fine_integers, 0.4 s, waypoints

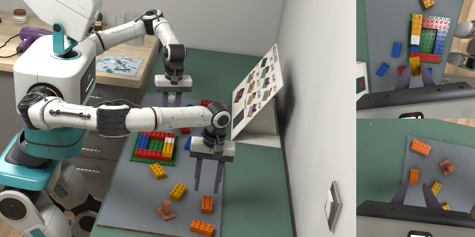R 578 -259 73, -1 0 -100, -100 0 1, 48. L 426 101 96, 0 0 -100, -97 -25 0, 30. Base. Camera 517 -1508 1024, -3 87 -50, 99 9 9
57841,-25897,7337,22148,-22212,-81,4832,42613,10095,9638,-24833,19218,-27,3032,0,0,0

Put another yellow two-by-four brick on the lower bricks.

58755,-27735,6088,22315,-22144,-46,4832,43582,6386,8770,-22362,22074,-59,2065,10,5,1
